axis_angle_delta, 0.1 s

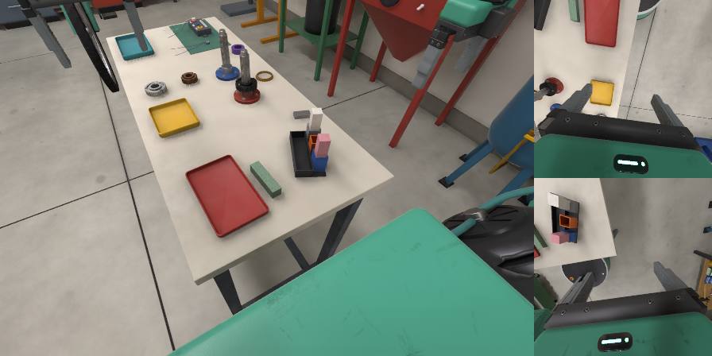R 353 -545 240, 0 0 -100, 0 -100 0, 110. L 626 -12 292, 0 0 -100, 0 100 0, 110. Camera 120 -39 485, 55 -30 -78, -49 -87 0

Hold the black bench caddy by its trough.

right position: -0.1 0.0 0.0; gripper: 9.8
left position: 0.0 0.0 0.0; gripper: 10.1
